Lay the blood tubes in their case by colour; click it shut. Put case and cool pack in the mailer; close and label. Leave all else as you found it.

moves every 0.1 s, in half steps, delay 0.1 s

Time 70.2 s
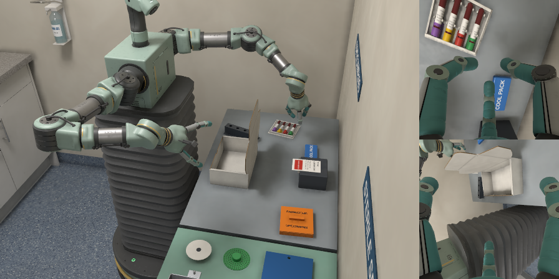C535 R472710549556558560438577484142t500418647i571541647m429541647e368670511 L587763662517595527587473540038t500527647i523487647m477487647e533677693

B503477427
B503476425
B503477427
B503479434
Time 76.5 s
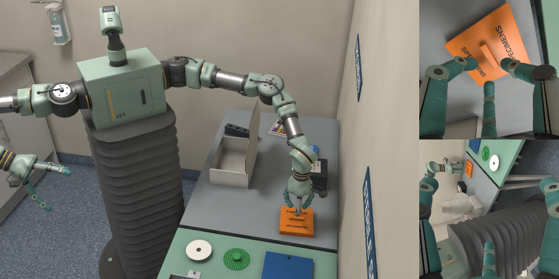C535 R371710502582557501446577534142t500418647i571541647m429541647e273670552 L564777534500600500482500402038t500527647i523487647m477487647e543684593

L501550506
L501538506
L501530506
hold
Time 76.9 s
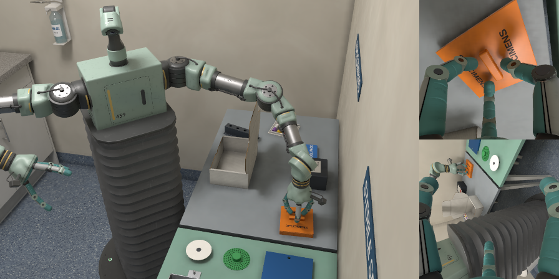C535 R371710502582557501446577534142t500418647i571541647m429541647e273670552 L565785535500600500482500402038t500527647i523487647m477487647e542690592

hold
L498502502
hold
hold
Lt500496500i496502500m504502500
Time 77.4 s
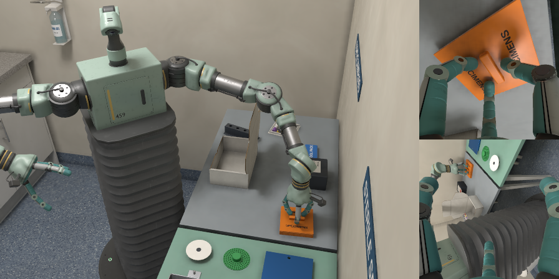C535 R371710502582557501446577534142t500418647i571541647m429541647e273670552 L565786535500600500482500402038t500527647i524487647m477487647e541692591

Lt500495500i495502500
R500498502 Lt500495500m505503500
Lt500495500i495503500m505503500
Lt500495500i495503500m505503500
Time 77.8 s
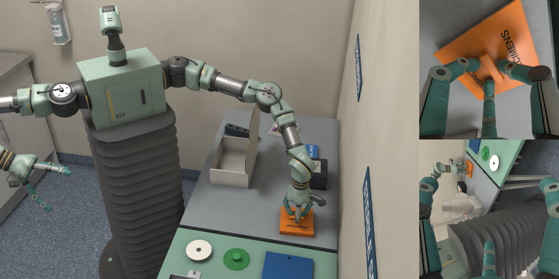C535 R371710502582557501446577534142t500418647i571541647m429541647e273670552 L565786535500600500482500402030t500522647i520488647m479488647e541692591

Lt500497500i495503500m505503500
Lt500501500i495503500m505503500
Li495503500m505503500
Li495503500m505503500
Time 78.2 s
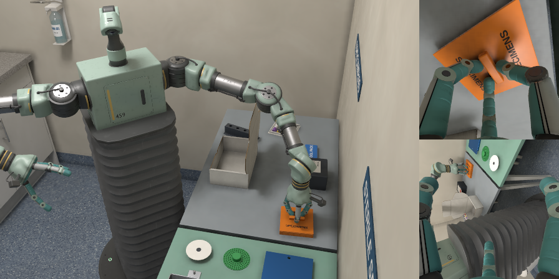C535 R371710502582557501446577534142t500418647i571541647m429541647e273670552 L565786535500600500482500402022t500520647i515491647m484491647e541692591

Li494503499m506503499
Li494503499m506503499
L498504502i498501499m506503499
Lm505503500
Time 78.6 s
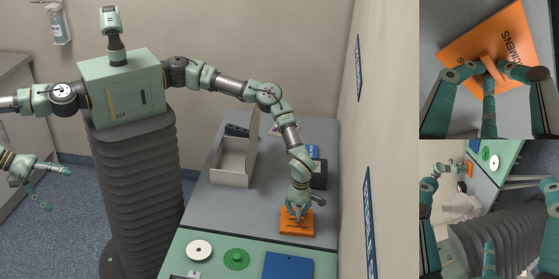C535 R371710502582557501446577534142t500418647i571541647m429541647e273670551 L565786535500600500482500402016t500522647i512493647m489493647e541692591

Lm505503500
Lm505504500
Lm505504499
Lt500490496i490506494m510507493
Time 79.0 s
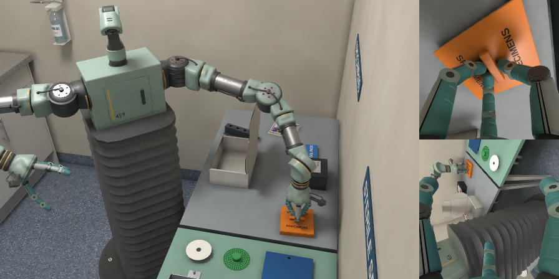C535 R371710502582557501446577534142t500418647i571541647m429541647e273670551 L565786535500600500482500402013t500522647i511493646m493495647e541692591

Lt500481491i480512486m519512484
Lt500475486i474515479m526517476
Lt500476487i477514481
Lt500478488i478514482m524517478
Lt500478489i477514482
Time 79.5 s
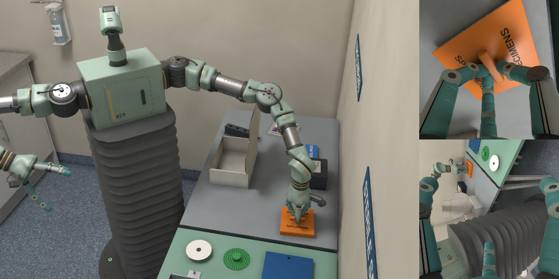C535 R371710502582557501446577534142t500418647i571541647m429541647e273670552 L565787535500600499482499402006t500519646i507495644m496495645e541692591

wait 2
L499484504
L499468504
L500448502498496498500
L500434502494490499500
